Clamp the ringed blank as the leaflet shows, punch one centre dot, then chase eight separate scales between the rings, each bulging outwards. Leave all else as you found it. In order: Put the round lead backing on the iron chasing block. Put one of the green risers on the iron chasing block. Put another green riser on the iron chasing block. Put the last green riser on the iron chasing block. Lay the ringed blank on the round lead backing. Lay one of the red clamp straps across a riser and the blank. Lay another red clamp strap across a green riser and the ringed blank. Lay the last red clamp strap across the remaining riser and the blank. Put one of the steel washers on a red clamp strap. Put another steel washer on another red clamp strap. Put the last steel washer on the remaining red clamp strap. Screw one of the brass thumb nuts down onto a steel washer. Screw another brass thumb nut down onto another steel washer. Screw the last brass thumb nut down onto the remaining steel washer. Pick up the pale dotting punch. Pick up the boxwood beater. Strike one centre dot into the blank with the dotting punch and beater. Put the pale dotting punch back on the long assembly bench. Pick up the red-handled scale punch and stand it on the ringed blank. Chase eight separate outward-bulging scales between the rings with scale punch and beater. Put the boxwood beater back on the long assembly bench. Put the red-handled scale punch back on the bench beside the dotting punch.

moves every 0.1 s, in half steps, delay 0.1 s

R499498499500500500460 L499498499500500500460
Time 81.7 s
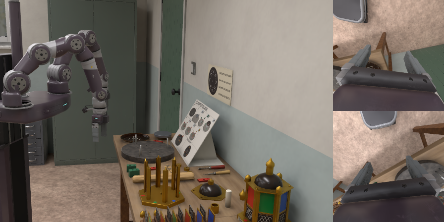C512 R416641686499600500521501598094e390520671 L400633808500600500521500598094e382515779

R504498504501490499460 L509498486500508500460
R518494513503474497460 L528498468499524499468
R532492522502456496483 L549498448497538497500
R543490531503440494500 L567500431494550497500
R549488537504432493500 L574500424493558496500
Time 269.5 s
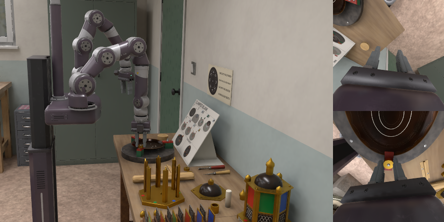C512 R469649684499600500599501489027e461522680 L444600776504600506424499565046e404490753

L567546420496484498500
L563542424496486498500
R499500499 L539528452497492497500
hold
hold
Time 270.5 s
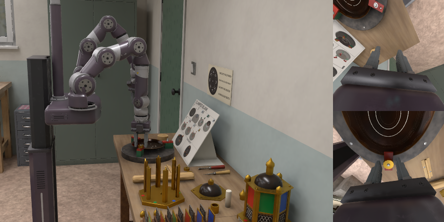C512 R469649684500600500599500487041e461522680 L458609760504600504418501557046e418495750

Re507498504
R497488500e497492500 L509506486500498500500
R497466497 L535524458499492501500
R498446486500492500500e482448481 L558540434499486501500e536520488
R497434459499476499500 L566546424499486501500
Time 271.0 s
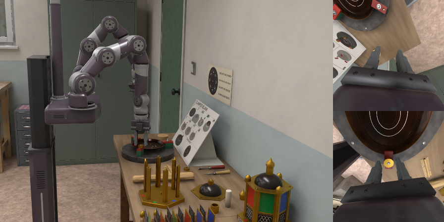C512 R469644684500600500599500488041e460515679 L463613754503600504415500553046e425499747

R493428435496462498500e454436437 L566546421497486500500
R494430421496452498500e452440429 L566546421497486500500
R486418401494440500500e434430411 L566546424497484500500e559558461
R481390381493424501500e417406392 L569542424496484498500e563552459
R474382368494414503500e400404386 L566546424496486498500
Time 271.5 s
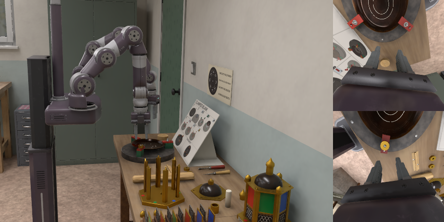C512 R470632671504600497599496512041e454504667 L482626734500600503409499541046e443514736

R470382363496410504500e384412392 L564544425496486498500
R471390370497414503500 L556538434496488498500
R478402383497422503500e360460431 L541528450496490498500e528552474
R488424406496440501500e375490464 L526518470
R492432419500450503500 L510510490499498499500
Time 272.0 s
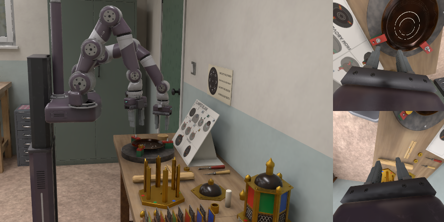C512 R466610644507600495575498567041e433488649 L496635718499600501405499531046e451526728

R495428419504450504500e424498484 L506498500e501502499
R495434419508452503500
R492440425511456503500e432520495 Le496504501
R493452443518468502500
R494468464523478501500e460536499
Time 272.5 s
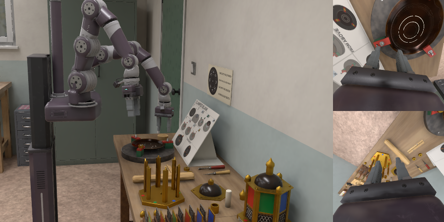C512 R465593622509599486535510593041e418481645 L497637716499600500405499530046e452528728

R498480483e463542502
R497486489e453552506
R496482487526490498500e449550507
Re450550506
Re453550506
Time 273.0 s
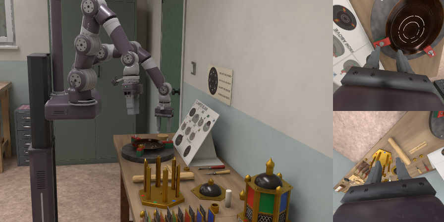C512 R465591621508599486532511594041e419480645 L497637716500600500405500530046e452528727

Re480516491
Re485498487 Le496506501
R498502504500502500500
B501495500
B503486500
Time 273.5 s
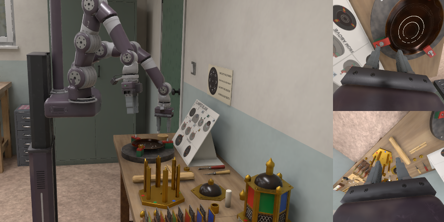C512 R464591620508599486531511594041e422478643 L497637716500600500405500530046e452528727

B506474500
B509462500
B511453500
B513445499
B514440499
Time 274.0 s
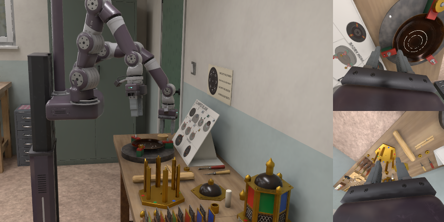C512 R472591603508599485531511594041e431478624 L505637699500600500405500530046e462528707

B515438500
B514438500
B514440499
B513445499
B511453500
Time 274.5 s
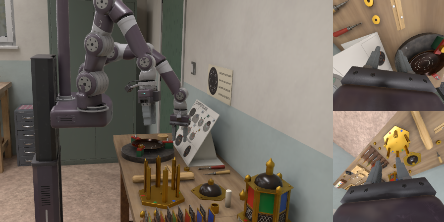C512 R486591575508599486531511594041e442478599 L519637671500600500405500531046e473528683

B508463500
B506473500
B504485500
hold
hold
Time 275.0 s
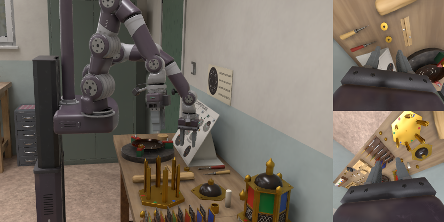C512 R494591558508599486531511594041e450478582 L527637654500600500405500531046e481528666

hold
hold
hold
hold
hold
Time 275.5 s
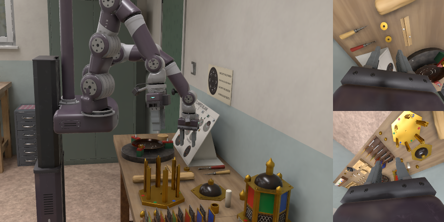C512 R494591558508599486531511594041e450478582 L527637654500600500405500531046e481528666

hold
R496496504
hold
L499506501
L499522501
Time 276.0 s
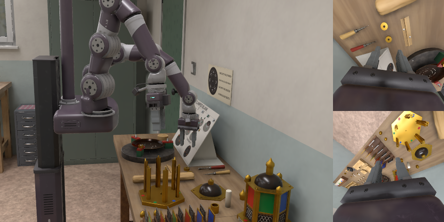C512 R493591558508599486531511594041e450478582 L527637654500600500405500531046e482529666

L498532504
L498532504
L498522504
L497510503
hold
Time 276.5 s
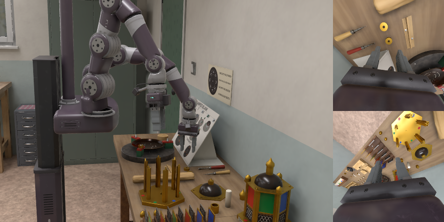C512 R494591558508599486531511594041e450478582 L527644655500600500405500531046e483534666

hold
hold
L497518500
L497540500
L496558498
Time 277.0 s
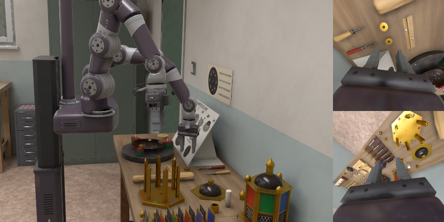C512 R493591558508599486531511594041e450478582 L527647655499600500405499531046e484537665

L496566498
L496562498
L497554500
L497542500
L496532501
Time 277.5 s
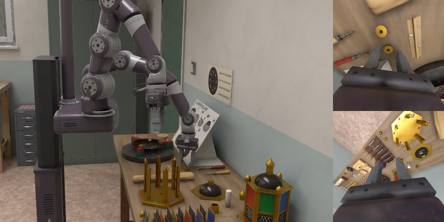C512 R493591558508599486531511594041e450478582 L526663654499600500405499531046e487551664

L499516501
hold
hold
L499498501499500499460
L499498501500500500460
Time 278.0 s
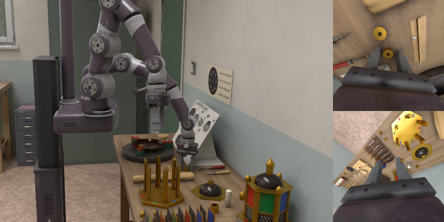C512 R493591558508599486531511594041e450478582 L526666654500600500405500531045e487553665

L499498501500500500468
hold
hold
hold
L497472503
L491448508
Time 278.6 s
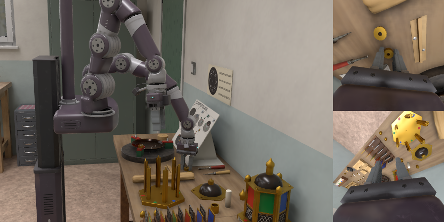C512 R493591558508599486531511594041e450478582 L526666654500600500405500531027e487551665

L471442530500498500500
L448448555
R497498503 L436456572500496500500
L430464577501494501500
L429468579
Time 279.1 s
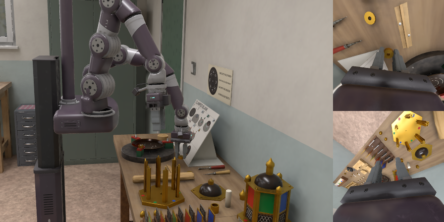C512 R493591558508599486531511594041e450478582 L516653666501600500404501528027e482533673

L429468579500496503500
L429468579500496503500
L427468580501494501500
L429468582
L427468580501496501500
